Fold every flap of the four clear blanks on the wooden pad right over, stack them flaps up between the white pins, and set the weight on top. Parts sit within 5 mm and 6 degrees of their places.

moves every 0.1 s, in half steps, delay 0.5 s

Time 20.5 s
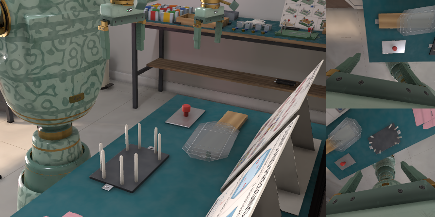C524 R476572497500600500432500426110e416516456 L541586578500600500433500426110e521542647

hold
R498500501 B499497503
B495490510
B491481519
L492494501 B487473528
B483465536
B481459542
B480455546
B479455546
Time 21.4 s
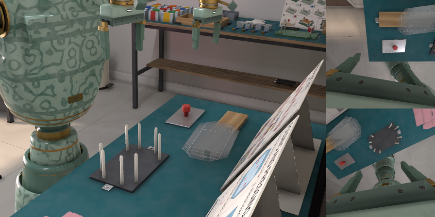C524 R475572497499600500434500425110e416516456 L539587580499600500435500424110e518542647

B479455545
B481458543
B483464538
B486470530
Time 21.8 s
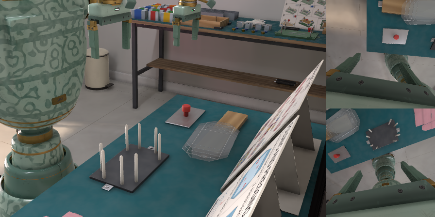C524 R466572499499600500443500418110e413516451 L520586588499600500444500417110e494542652

B490478522
B494489512
hold
hold
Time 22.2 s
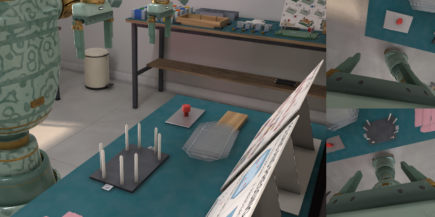C524 R456572499500600500454500411110e410516445 L497586595500600500455500411110e463542655

hold
R498498498
L498498498
hold
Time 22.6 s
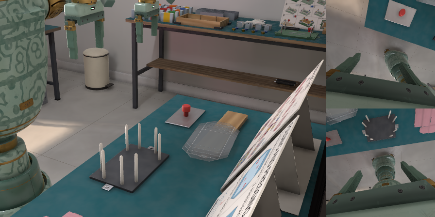C524 R451572498500600500459500409110e409516441 L488586597500600500460500408110e448542655

hold
hold
hold
hold
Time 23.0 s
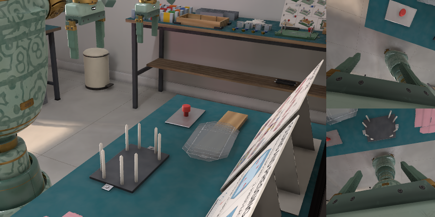C524 R452572499500600500459500409110e408516441 L488586597499600500460500408110e447542655

R498500504502502500500
R496500510506504502500
R497500516512506503500e500504496
R495500522518510505500e498504494
R495500528522514507500e498508490
R494498534526518509500e497510488
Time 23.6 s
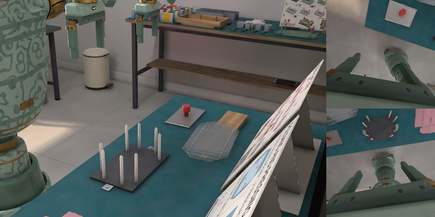C524 R452572499500600500459500409110e408516442 L489586597499600500460500408110e448542655

R494492540533522511500e497512486
R494486548539528514500e497516484
R498480552543532518500e495516482
R501470556547536522500e497520482
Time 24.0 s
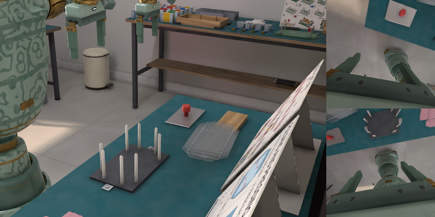C524 R451572502497600508455506411110e408517441 L489586597499600500460500408110e448542655

R505460556549542526500e495520480
R510450554554546532500e493524476
R518438549556550539500e493526476
R528426541558554547500e491528474
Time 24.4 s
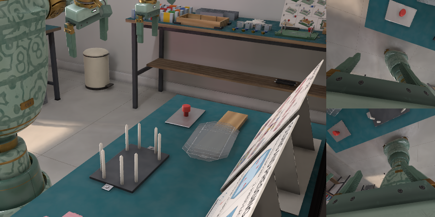C524 R450571511493595532440521423110e408519438 L489586597499600500460500408110e448542655

R535418528561554553500e493528478
R545414514563556561500e489530474
R558412495565556569500e491530472
R567414479566554575500e487528475
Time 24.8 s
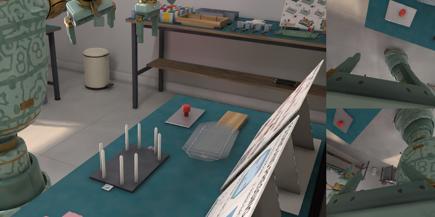C524 R452563523491575565416529455110e407523434 L489586597499600500460500408110e448542655

R574422461566552581500e487534475
R581436442568550587500e483534473
R589450424572548591500e485532477
R590470412572546593500e483532477
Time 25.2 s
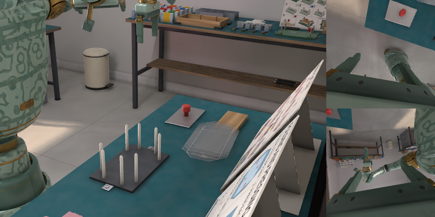C524 R459546530502538592400500502110e405528430 L489586597499600500460500408110e448542655

R587494400574542595500e481530477
R583516392576540595500
R573538389579538596500
R557556393578534594500
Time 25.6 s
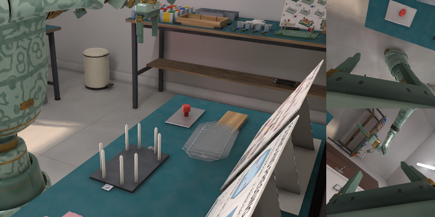C524 R475530522529500596426437523110e403534425 L489586597499600500460500408110e448542655

R544572402576530593500
R528582413576528591500e477520483
R512586423576526587500e477526483
R497590436576522585500e479528485
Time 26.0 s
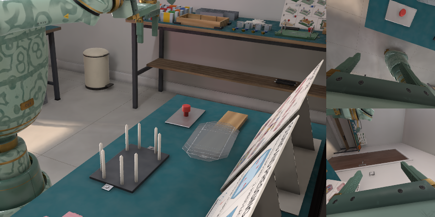C524 R495528501564485576490401489110e399540420 L489586597499600500460500408110e448542655

R486586453574520581500e479522487
R474580465570518577500e481518489
R467572478565516571500e481516489
R461562488561514567500
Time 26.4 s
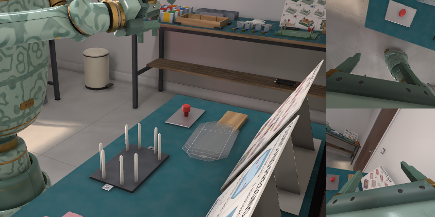C524 R504542480585501553542437435110e394545416 L489586597499600500460500408110e448542655

R460550494557512561500
R456542500555510558500
R456534504551508554500
R458526508544504548500
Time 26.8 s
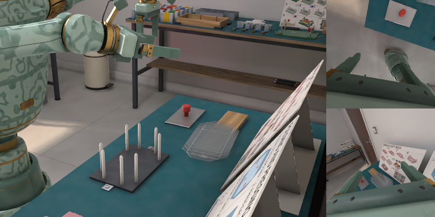C524 R502561469584526548546512412110e390550413 L489586597499600500460500408110e448541655

R462518508540504542500
R466510508536504536500
R470506507529502531500
R476504507523500525500
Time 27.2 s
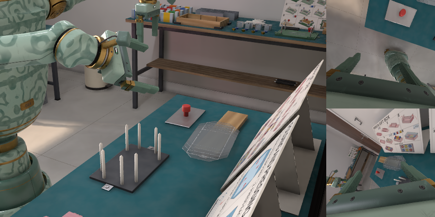C524 R493573467573540555519566427110e386553411 L489586597499600500460500408110e448542655

R480502505519500519500
R486500505515500513500
R490500504508500508500
R496498502504500504500
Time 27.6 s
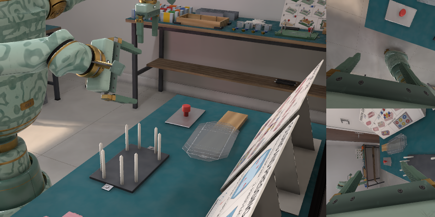C524 R485578468561543566490587452110e383555410 L489586597499600500460500408110e448542655

hold
hold
hold
hold
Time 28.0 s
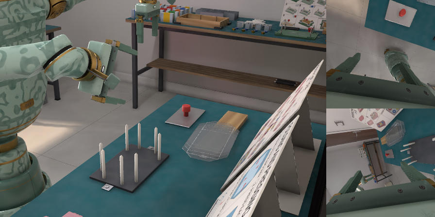C524 R481579469555542572476591466110e381556409 L489586597499600500460500408110e448542655

hold
R498498500
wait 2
R498500500500500500494 L502498496500502498495
R500504500 L519492473504512492500
R502506500500500500494 L534488448507524484494
R502508498 L539488434505530480500
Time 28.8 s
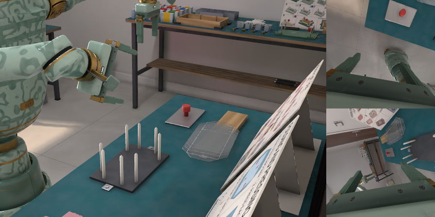C524 R480578470554541573475591467110e381556409 L489586597499600500460500408110e448542655

R502510498500500500494 L537490432503532480495
R500508500 L535492432503534480500
R502508500500500500493 L533496428501534480495
R502510498 L529500427499534482500
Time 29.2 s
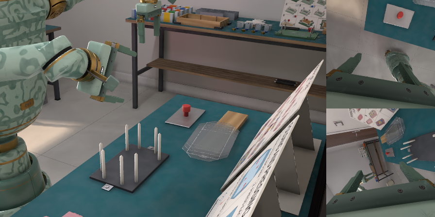C524 R480579470554542573475591467098e381557409 L491585593504600502454504411099e450540653

R502510498500500500494 L525502429497534484495
R502508498 L523504429497534484500
R502508500498500500494 L521506429497534482494
R502510500 L521508429495536482500e521504469
